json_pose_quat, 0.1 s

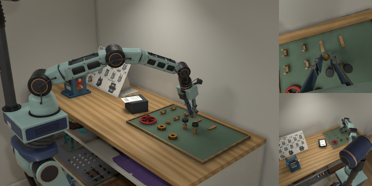R 724 -325 85, 34 0 -94, 2 -100 0, 25. Base. Camera -521 -1400 830, 59 72 -36, 77 -63 -1
{"arm": {"position": [0.724, -0.325, 0.085], "rotation": [0.001, -0.985, -0.009, -0.172], "gripper": 0.025}, "base": [0.000, 0.000, 0.000]}

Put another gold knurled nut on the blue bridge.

{"arm": {"position": [0.724, -0.325, 0.086], "rotation": [0.000, -0.985, -0.009, -0.173], "gripper": 0.015}, "base": [0.000, 0.007, 0.000]}
